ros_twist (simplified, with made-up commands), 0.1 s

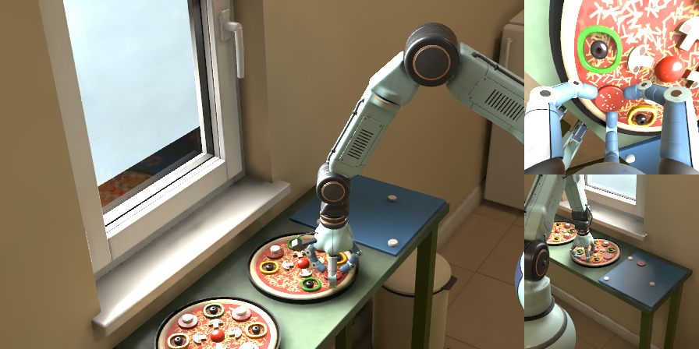R 461 141 14, 1 0 -100, 35 -94 0, 39, tips 0 -30 132, 23 13 132, -22 13 132. Base. Camera -81 1436 1097, 42 -76 -50, -89 -46 -5

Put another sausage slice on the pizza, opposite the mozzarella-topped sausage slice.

twist: {linear: {x: -0.001, y: 0.000, z: 0.030}, angular: {x: 0.00, y: 0.00, z: 0.00}}
gripper: {position: 0.036}
thumb: {thumb_x: 0.000, thumb_y: 0.000, thumb_z: 0.010}
index: {index_x: 0.020, index_y: 0.010, index_z: 0.010}
middle: {middle_x: -0.010, middle_y: 0.010, middle_z: 0.010}
cmd_vel: {linear: {x: 0.000, y: 0.000}, angular: {z: 0.00}}
